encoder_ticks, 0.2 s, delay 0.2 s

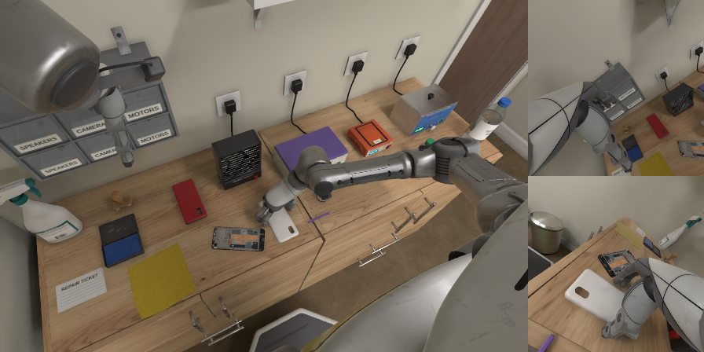R joints 39 45 -69 112 66 -47 -25, 484 -69 15, 0 1 -100, 0 100 1, 83, tips 10 1 134, 26 99 135, 7 101 135, -11 43 71. L joints 80 73 -35 116 -99 101 -122, 515 222 524, 0 0 -100, -100 0 0, 104, tips 9 10 133, 25 -112 135, 6 -113 135, -11 -113 131. Torso joints 816. Camera 132 166 882, 49 -25 -84, -43 -90 2
2489,2555,1267,3320,2800,1511,1766,83,10,1,134,26,99,135,7,101,135,-11,43,71,2954,2875,1654,3372,925,3200,659,104,9,10,133,25,-112,135,6,-113,135,-11,-113,131,816

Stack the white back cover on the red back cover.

2489,2556,1265,3322,2800,1509,1767,61,12,17,134,26,89,135,7,90,135,-11,43,69,2954,2875,1654,3372,925,3201,659,104,9,10,133,25,-112,135,6,-113,135,-11,-113,131,816
